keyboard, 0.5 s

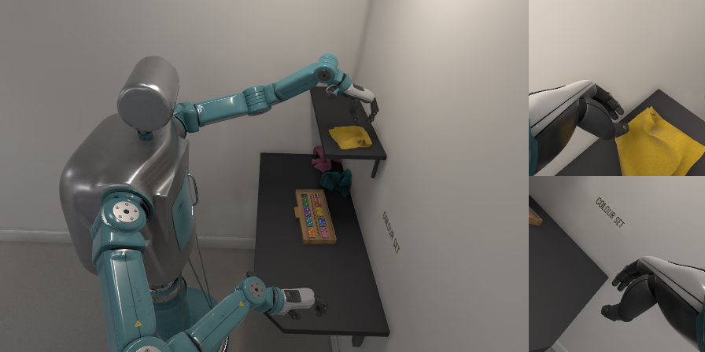R 139 839 471, 33 94 5, 93 -34 14, 42, tips 15 18 124, 21 75 125, 4 75 125. L 343 512 968, 22 97 0, -97 22 2, 18, tips 15 -31 124, 21 -63 125, 4 -63 125. Base. Camera 961, 2 61 79, 100 -3 0

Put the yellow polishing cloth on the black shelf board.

L> a29 r13 w3 l3
